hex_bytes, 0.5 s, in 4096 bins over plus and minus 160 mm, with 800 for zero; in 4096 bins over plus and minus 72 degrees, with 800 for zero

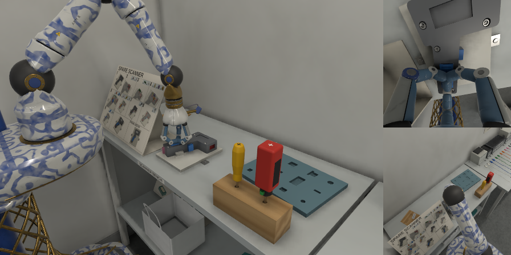R -73 459 865, 1 100 1, -9 1 -100, 0, tips 0 -8 128, 6 2 127, -5 3 127. Base. Camera 1303, -2 42 91, 100 5 0

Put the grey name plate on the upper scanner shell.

8EE68C5867F88008078BB80064E8DC99C8F78F46678E38E3800800800
